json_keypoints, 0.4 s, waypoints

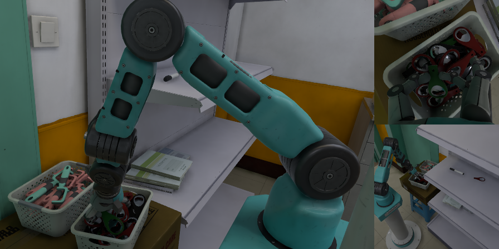R 484 85 801, 35 -30 -89, -25 -94 22, 14, tips 0 -18 108, 19 66 122, 0 10 110, -19 65 122. Camera 43 560 1299, 40 -85 -34, -89 -45 10
{"arm": {"points": [441.1, 120.2, 907.6, 487.8, 100.4, 797.6, 479.3, 68.6, 804.8], "thumb": [0.0, -18.3, 107.6], "index": [19.3, 65.5, 121.8], "middle": [0.0, 10.2, 110.5], "ring": [-19.3, 65.4, 121.9]}}

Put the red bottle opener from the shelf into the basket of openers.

{"arm": {"points": [441.1, 119.8, 910.6, 489.4, 105.7, 799.3, 477.8, 62.4, 809.2], "thumb": [0.0, -23.8, 107.8], "index": [19.3, 77.5, 115.4], "middle": [0.0, 19.3, 109.2], "ring": [-19.3, 76.4, 116.4]}}
